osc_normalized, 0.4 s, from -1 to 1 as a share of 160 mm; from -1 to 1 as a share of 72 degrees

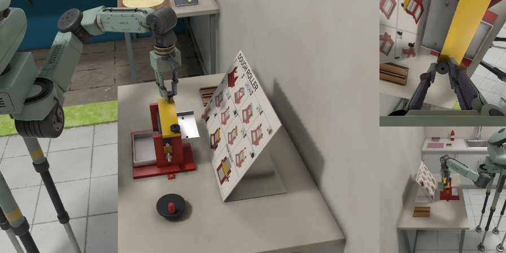R 611 134 183, 0 0 -100, -91 -41 0, 27. Base. Camera 660 -957 889, 1 79 -62, 100 -5 -5

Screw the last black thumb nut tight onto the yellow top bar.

[0.001, 0.001, -0.030, 0.000, 0.000, 0.000, 0.69, 0.000, 0.000, 0.000]
